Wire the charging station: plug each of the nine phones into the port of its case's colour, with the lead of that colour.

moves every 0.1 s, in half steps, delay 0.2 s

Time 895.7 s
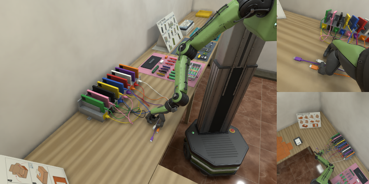C539 R515695415483593467412501547013t517527607i518567608m506544574r490540566e565614480

R497504501
R492502504
R490502505497500501500
R490502505
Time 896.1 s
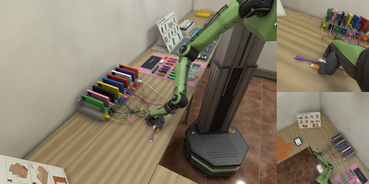C539 R514696415484594469412501547013t517527607i518567608m506544574r490540566e565614479

R490502505
R490502505
R492502504
R494504505
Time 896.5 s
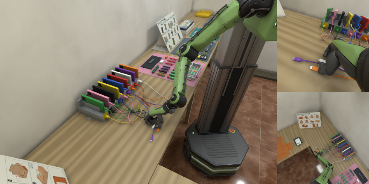C539 R513697415483593467412501547013t517527606i518567608m506544574r490540566e565614479

R497508503t500501500
R497512503503500499500
hold
hold
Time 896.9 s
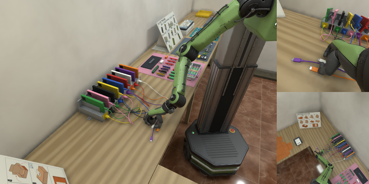C539 R512697416484593467412501547013t518527606i518567608m506544574r490540566e565614478

hold
R491502503502502501500i499500501
R488496505499502502500t497499502
R486494504t497498503i499499501
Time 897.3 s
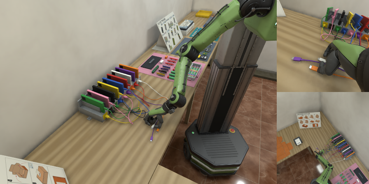C539 R513697416484593467411501546012t519529605i518567607m506544574r490540566e565614478

R488494505t497499502
R492498506t498499502
R492502506
R492508504503500499500
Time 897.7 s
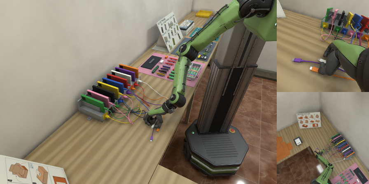C539 R512697416483593466412501547013t517527607i517566608m506544574r490540566e564614479

R494512505504500499500
R494512505
hold
hold
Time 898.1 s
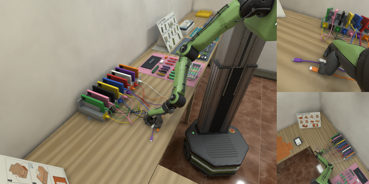C539 R512697416484593467411501547012t518528606i517566608m506544574r490540566e565614478

R491494508499502502500
R492478512496502505500
R496464520494500506500t497498502
R511458526494498506500t499499501
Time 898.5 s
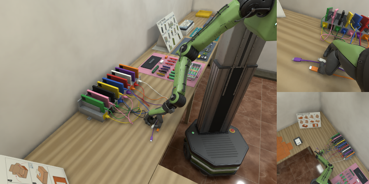C539 R512696416483592466412501547013t517527607i517566608m506544574r490540566e564613481

R523466528494498505500t501500499
R521476521
R512490510
R503498503
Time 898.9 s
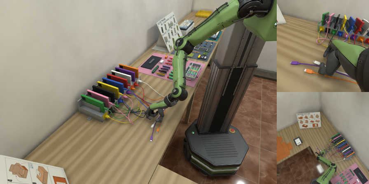C539 R515689421480590462411500546013t516527607i517566608m506544574r490540566e559607489

hold
hold
hold
hold
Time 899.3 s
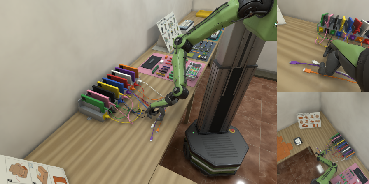C539 R515689422480590462411500546013t517527607i517566608m506544574r490540566e559606489

hold
hold
R501500498
hold
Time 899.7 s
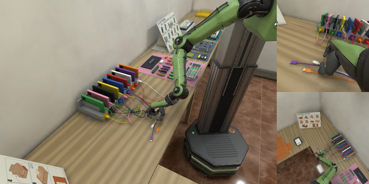C539 R515689422480590462411500546013t517527607i517566608m506544574r490540566e559606489

hold
hold
R494510492503502499500
R488518484
R486524479505502497500
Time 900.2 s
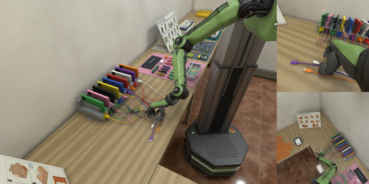C539 R515689421480591463411500546013t517527607i517566608m506544574r490540566e560607488

R488524479507502498500
R493522483505502497500
R495516488505502497500
R497512495
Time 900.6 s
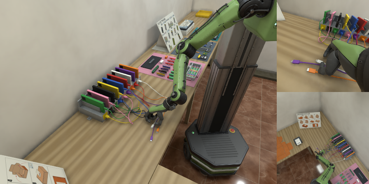C539 R512695417482592467412500548013t517527607i517566608m506544574r490540566e563612482

R498510499503500499500
R496506501
R492502504
R490500505497500501500
